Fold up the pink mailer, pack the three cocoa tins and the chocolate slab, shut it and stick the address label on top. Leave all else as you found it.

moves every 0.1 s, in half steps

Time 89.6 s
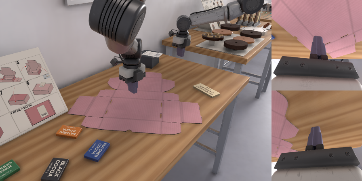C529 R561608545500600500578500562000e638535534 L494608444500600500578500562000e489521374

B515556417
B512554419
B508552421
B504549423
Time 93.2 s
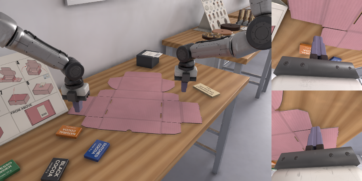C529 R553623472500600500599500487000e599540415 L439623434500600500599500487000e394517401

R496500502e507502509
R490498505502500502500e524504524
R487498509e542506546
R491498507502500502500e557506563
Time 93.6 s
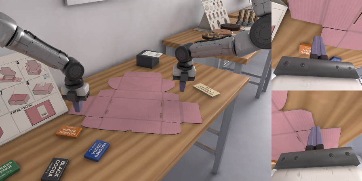C529 R551623472499600501599501487000e604541420 L439623434500600500599500487000e394517401

R502500500500500500500e563502567
R511502493e557496563
R515502493498500498500e542494550
R510502495e524496528
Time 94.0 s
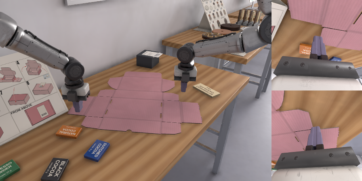C529 R553623472500600501599500487000e615541432 L439623434500600500599500487000e394517401

R502500498498500500500
hold
R500500502
hold
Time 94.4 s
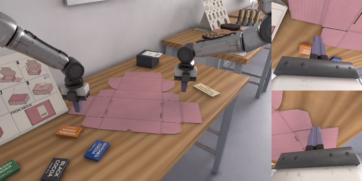C529 R553623472500600500599500487000e616541434 L439623434500600500599500487000e394517401

hold
R502520502 L504520500
R506540502 L506540502
R506548504 L508550503
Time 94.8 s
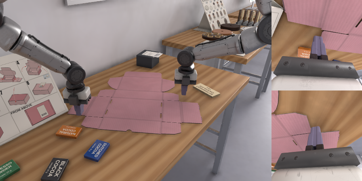C529 R554627472500600500599500487000e615541435 L440627434500600500599500487000e397520402

R506546504 L506546502
R502534502 L504532502
R500518500 L502518502
R500510500 L500510500
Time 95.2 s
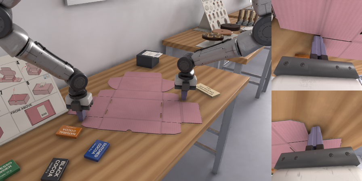C529 R555635473500600500599500487000e612543436 L441635435500600500599500487000e401524403

R500508500 L498508500
R500506500 L498510500
R500504500
hold
hold
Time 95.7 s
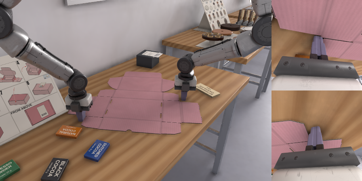C529 R555635473500600500599500487000e612543436 L440635435500600500599500487000e401524403

R496502498 L506502504
R494500496 L509500507
R491498493 L513500509e503504510
R491498491 L513500509e503504510
